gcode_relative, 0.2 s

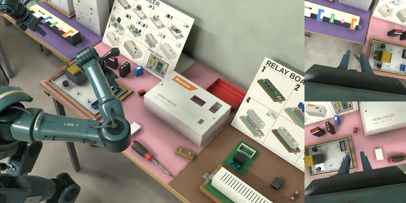R 446 -219 174, 42 0 -91, 1 -100 1, 30. L 447 220 178, 43 -1 -90, 0 -100 1, 30. Base. Camera -177 -994 1214, 48 44 -76, 67 -74 0

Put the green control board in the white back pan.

M100 (base) 4.6 -23.1 0.1
